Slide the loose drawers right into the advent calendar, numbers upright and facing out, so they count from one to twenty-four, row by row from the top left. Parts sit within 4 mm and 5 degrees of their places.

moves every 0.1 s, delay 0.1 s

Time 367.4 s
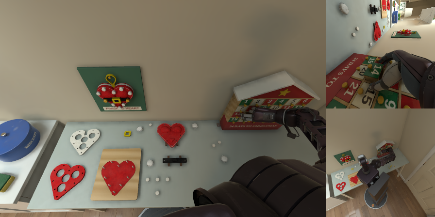C552 R605642356497572570400500496061t513502605i520576606m506576605r492534552l482533547e602582275 E474552

R499499492l500500501
R499500487501500500500r500500502l500500501
R499500483502500500500l500500501
R499500483504500500500l500500501
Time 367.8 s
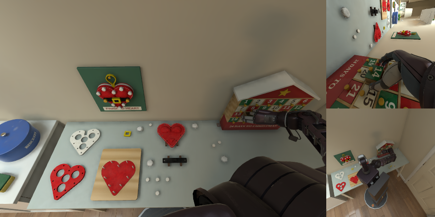C552 R605642353497571570400500496061t513502605i520576606m506576605r492534554l482533548e603582272 E474552

R502500486505501500500r500500501l500500501
R507500491505501500500l501500501
R512501497505501500500
R515501501505501500500
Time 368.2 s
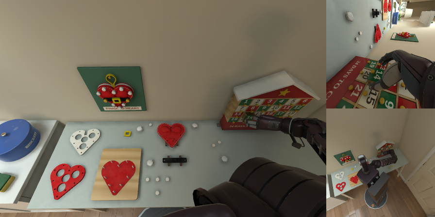C552 R607642348498567575400500497061t513502605i520576606m506576605r492534555l482533549e603583265 E474552

R513501504504501500500
R507500508
R501500511
R499500514
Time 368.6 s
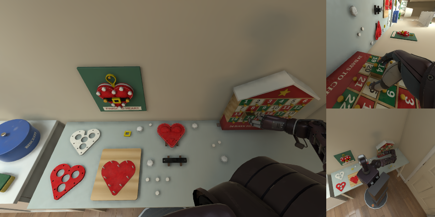C552 R612643350498563578400499498061t513502605i520576606m506576605r492534555l482533550e602586269 E474552

R499499514
R499499513
R498499510
R498499507
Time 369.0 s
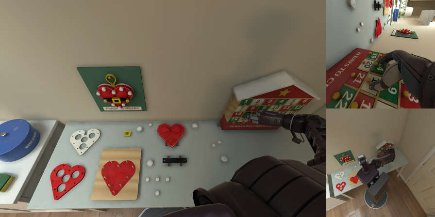C552 R612643356498563578400500498061t513502605i520576606m506576605r492534555l482533550e600586276 E474552

R498499504
hold
Rm499500501
hold
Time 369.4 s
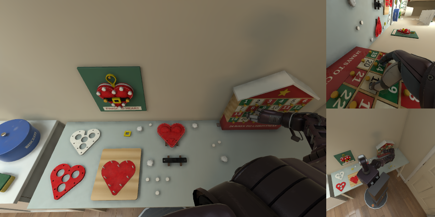C552 R612643357498563577400500497061t513502605i520576606m506575605r492534555l482533550e599586279 E474552

hold
R499499494t500493500i500507500m498509500
R499499485m498511500
R499499473500500500500m499508500
R500496463m500501500
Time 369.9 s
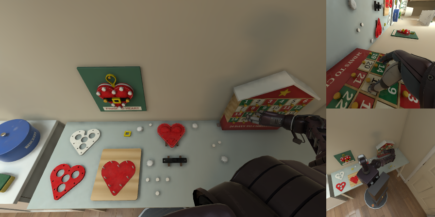C552 R612643353498563577400500498074t513496605i520582606m504584605r492534555l482533550e600586275 E474552

R501492455
R501487451m501498500
R499486454
R497489461e498497460
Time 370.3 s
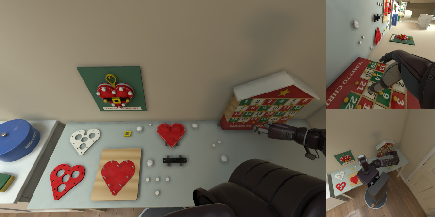C552 R613639335498563577400500498075t513495604i520583606m505583605r492534555l482533550e604582257 E474552

R497493472e494504471
R497496482e495505482
R498498491
hold
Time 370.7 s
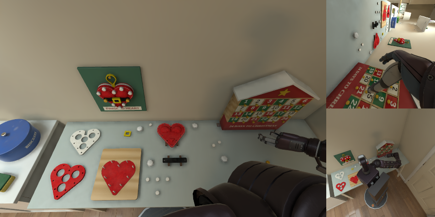C552 R613637325498563578400500498075t513495604i520583606m505583605r492534555l482533550e604582243 E474552

hold
hold
hold
hold
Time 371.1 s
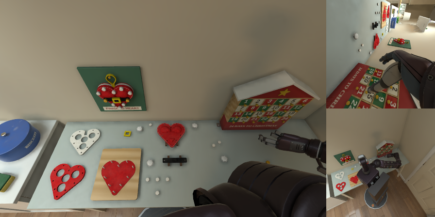C552 R613637324498563578400500497075t513495604i520583606m505583605r492534555l482533550e603582242 E474552

R498499501
hold
hold
R498500501
